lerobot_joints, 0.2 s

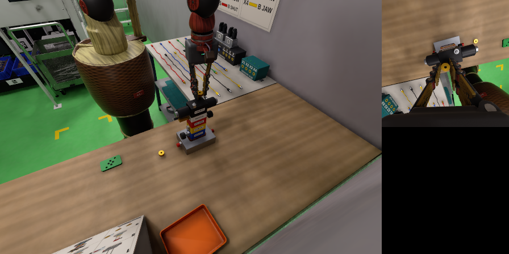R joints -7 13 29 94 0 44 -145, 584 70 271, 1 0 -100, -47 -88 0, 23. Torso joints 330. Base. Camera 937 -314 650, -48 46 -74, 69 72 0
{"j1.pos": -7.0, "j2.pos": 13.1, "j3.pos": 29.0, "j4.pos": 93.5, "j5.pos": 0.2, "j6.pos": 43.7, "j7.pos": -144.9, "grip.pos": 18, "t1.pos": 330.3, "forward.pos": 0.0, "left.pos": 0.0, "turn_left.pos": 0.0}

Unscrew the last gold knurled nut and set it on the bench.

{"j1.pos": -7.0, "j2.pos": 13.1, "j3.pos": 29.1, "j4.pos": 93.5, "j5.pos": 0.0, "j6.pos": 43.6, "j7.pos": -164.0, "grip.pos": 29, "t1.pos": 330.3, "forward.pos": 0.0, "left.pos": 0.0, "turn_left.pos": 0.0}
